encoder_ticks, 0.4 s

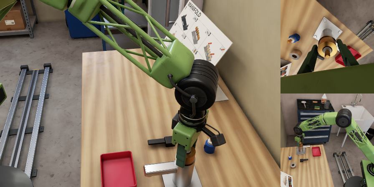R joints 9 43 82 0 55 -165, 960 -139 1002, 0 0 -100, -40 -92 0, 58. Torso joints 621. Camera 908 -646 1616, -11 77 -63, 99 15 0
2148,2542,2979,2048,2672,170,58,621

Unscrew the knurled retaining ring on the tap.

2147,2541,2978,2048,2673,339,58,621
